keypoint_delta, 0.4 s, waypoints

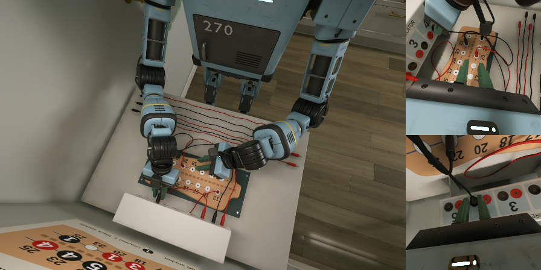R -190 723 28, -21 74 -63, 95 0 -31, 19. L -41 696 131, -75 66 0, 19 21 96, 22. Base. Camera 836, -4 94 33, 100 5 0

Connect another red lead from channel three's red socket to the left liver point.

R505464526496498498496497496 L582512520520523461505495467 B500500500
